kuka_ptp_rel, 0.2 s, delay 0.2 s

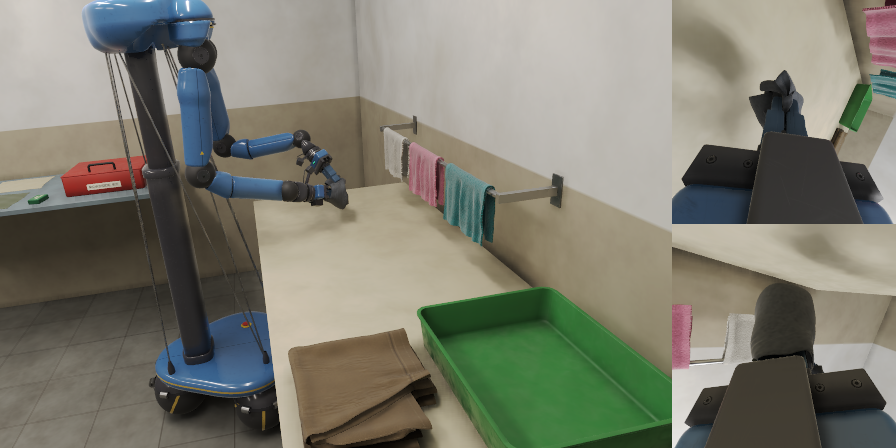R joints -15 -14 88 75 -10 79, 507 -63 117, 86 40 -31, -50 79 -37, 7. L joints -17 -1 99 29 -60 35, 519 -12 164, 46 -57 -68, 22 -67 71, 7. Torso joints 787. Base. Camera 159 -1850 702, 17 92 -36, 97 -21 -7

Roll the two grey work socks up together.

R: PTP_REL {A1 0.14, A2 0.03, A3 -0.44, A4 6.14, A5 0.01, A6 0.91}
R: GRIP(1.5)
L: PTP_REL {A1 -0.38, A2 0.41, A3 -0.67, A4 -0.18, A5 0.40, A6 0.25}
L: GRIP(0.0)
